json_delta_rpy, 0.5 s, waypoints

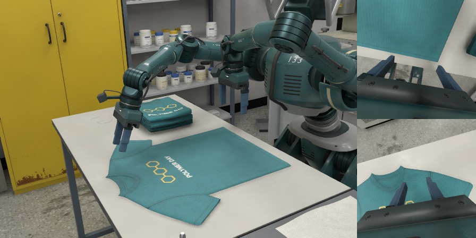R 675 -88 875, 34 -1 -94, -1 -100 1, 50. L 273 -61 928, 0 -1 -100, 1 -100 1, 110. Base. Camera 962 920 1348, -41 -84 -36, -89 46 -5

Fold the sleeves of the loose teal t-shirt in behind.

{"right": {"position": {"x": 4.3, "y": 0.6, "z": -14.8}}, "left": {"position": {"x": -3.6, "y": -14.6, "z": -39.5}, "grip": 0.60}, "base": {"forward": -0.2, "left": -0.1, "turn_left": 0.0}}
